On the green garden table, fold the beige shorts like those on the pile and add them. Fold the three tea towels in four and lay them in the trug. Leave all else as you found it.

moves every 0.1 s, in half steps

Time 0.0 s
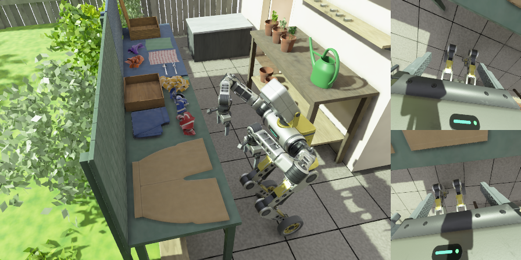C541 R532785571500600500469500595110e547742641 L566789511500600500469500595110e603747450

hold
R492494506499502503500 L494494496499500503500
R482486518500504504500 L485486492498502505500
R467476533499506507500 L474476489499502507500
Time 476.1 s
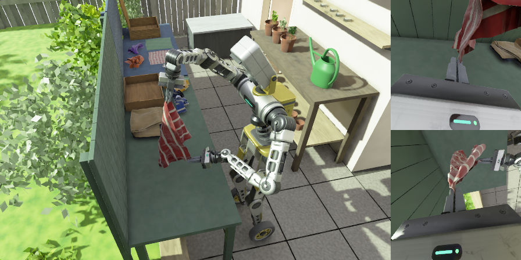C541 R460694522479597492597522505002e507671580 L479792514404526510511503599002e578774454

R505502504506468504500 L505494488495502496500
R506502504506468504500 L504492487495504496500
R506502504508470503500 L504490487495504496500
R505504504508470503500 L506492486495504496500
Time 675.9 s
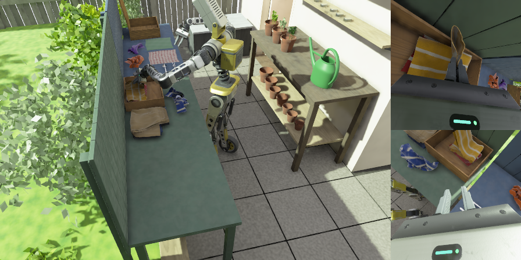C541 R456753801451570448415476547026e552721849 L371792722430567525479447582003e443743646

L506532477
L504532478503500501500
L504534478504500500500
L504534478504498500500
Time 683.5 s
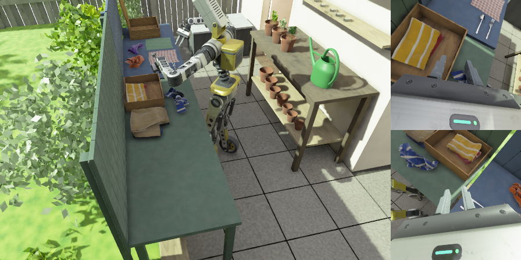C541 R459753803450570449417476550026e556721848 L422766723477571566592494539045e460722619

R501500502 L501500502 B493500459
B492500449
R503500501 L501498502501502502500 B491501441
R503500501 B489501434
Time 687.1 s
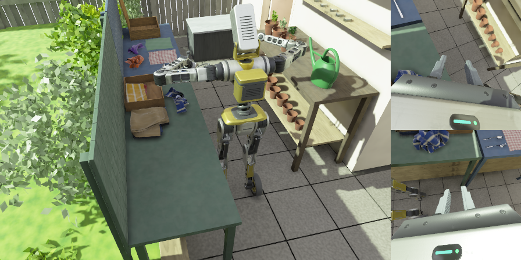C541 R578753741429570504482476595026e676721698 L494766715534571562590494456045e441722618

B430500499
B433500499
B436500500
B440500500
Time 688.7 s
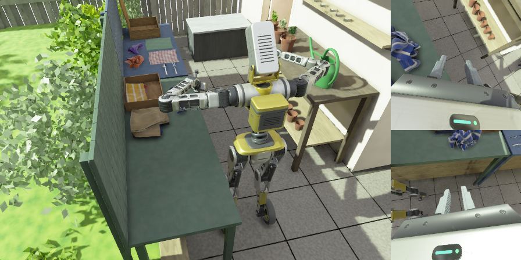C541 R590754678429570504482476595026e688721634 L506766652535571561590494456045e453722555

hold
hold
B500500504
B500500510
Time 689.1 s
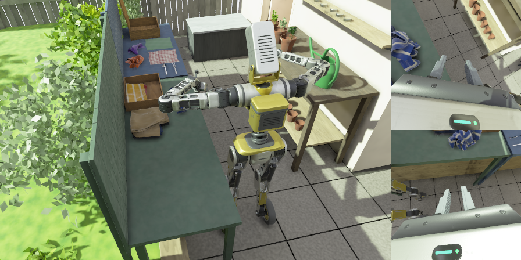C541 R590753678429570504482476595026e688721634 L506766652534571562590494456045e453722554

B500500516
B500500522
B500500529
R498500501 L499500498 B500500536
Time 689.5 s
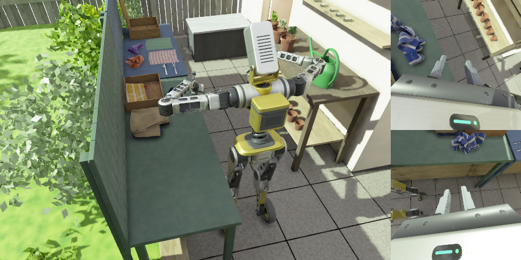C541 R582753678428570500476476594026e683721641 L500766646530571564592494462045e454722546

B500500542
B500500547
B500500552
B500500557
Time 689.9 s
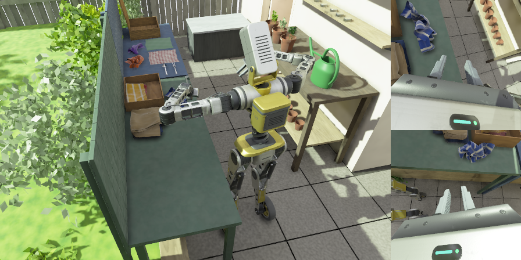C541 R565753676429570490463476590026e670721654 L488766634521571567597494476045e457722527

R499500498 B500500562
L497500499 B500500566
B500500570
B500500574
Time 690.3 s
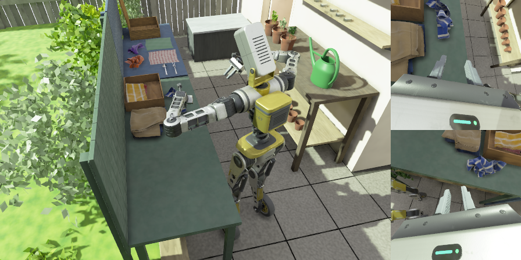C541 R542753670433570476446476581026e650721669 L475766613508571570600494495045e465722503

B500500577
B500500579
B500500581
B500500583
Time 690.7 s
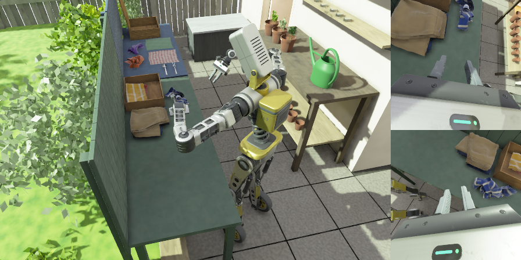C541 R517753657440570461428476566026e621721681 L465766586491571570598494519045e481722476

B500500585
R499500498 B500500586
B500500586
R500500500 B500500585
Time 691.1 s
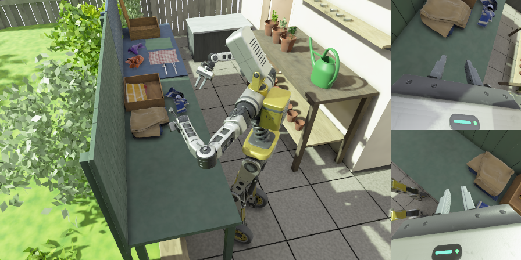C541 R493753636452570447414476545026e588721686 L462766554473571565590494543045e506722452

B500500584
B500500583
B500500581
B500500578
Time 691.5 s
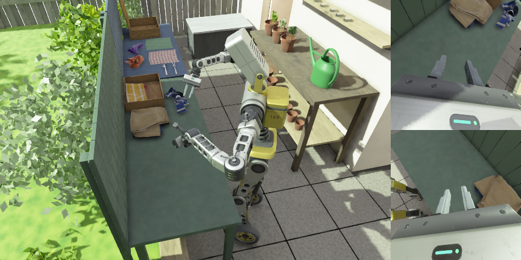C541 R477753611467570436406476522026e556721683 L466766523458571557576494564045e535722436

B500500576
B500500573
B500500569
B500500565
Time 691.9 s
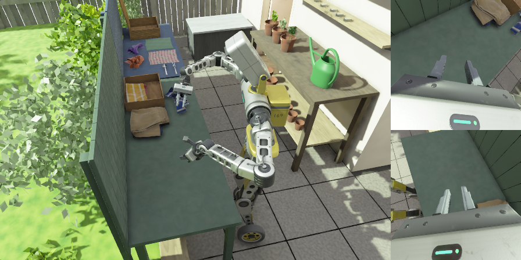C541 R467753586482570431403476501026e529721674 L477766498446571546560494580045e562722428

B500500561
B500500556
B500500550
B500500545
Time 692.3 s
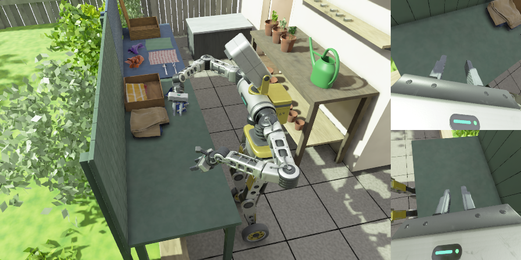C541 R464753565494570429404476484026e510721663 L489766481439571536546494589045e585722426

R499500503 L499500503 B500500539
B500500533
B500500527
B500500521
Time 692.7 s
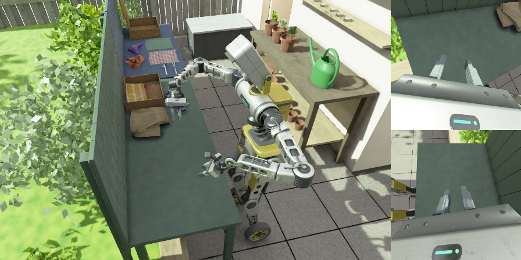C541 R464753553501570429406476474026e500721654 L497766471436571529536494593045e598722427

B500500515
R501500502 L498500501 B500500508
hold
hold
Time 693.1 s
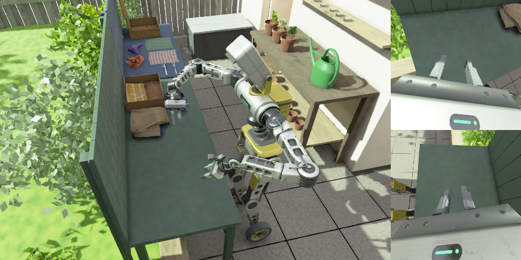C541 R464753550504570429407476472026e497721652 L499766469435571528534494594045e602722427

hold
hold
R499502512504506498508
R498502523507514496500
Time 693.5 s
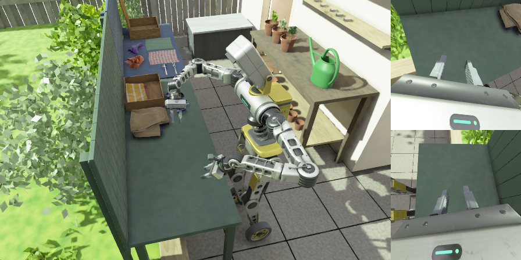C541 R464754551502571430406477474034e497721653 L499766469435571528534494594045e602722427

R499504537512522496500
R497508547515528494500
R495510552515532494500
R495510552515532494500
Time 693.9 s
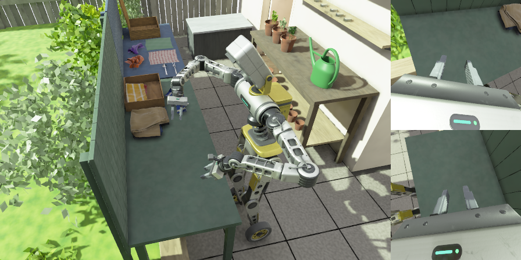C541 R464755561490578438402482493034e502719658 L499766469435571528534494594045e602722427

R497514551517530494500
R497514551516530492500
R498516553516530492500
R499516555517532494500
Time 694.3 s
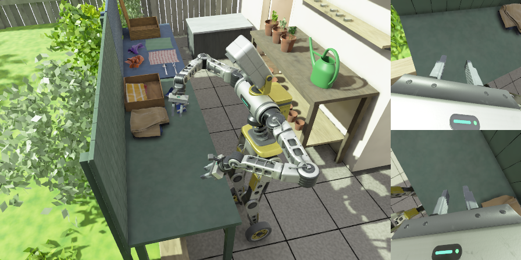C541 R463759573482586451402488514034e506718662 L499766469435571528534494594045e602722427

R500518552517532494500
R498518553517530494500
R498520553517530494500
R498520553517530494500
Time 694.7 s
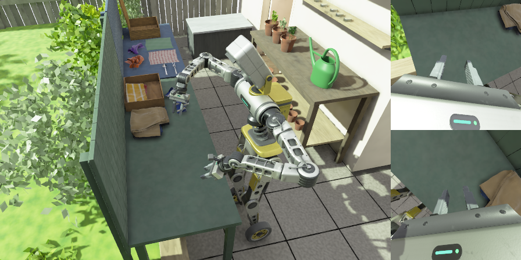C541 R463763584477592467407489535034e510717665 L499766469435571528534494594045e602722427

R501520554516530492500e511494508
R501520554516532492500
R501522554517532494500
R502524553517530494500
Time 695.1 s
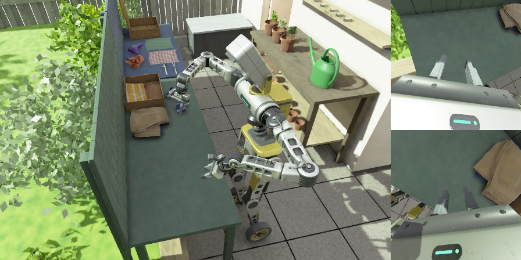C541 R463767596476596484417488554034e512717667 L499766469435571528534494594045e602721427

R501524554517530494500
R501524554517530494500
R501522554517530494500
R501522551517530494500
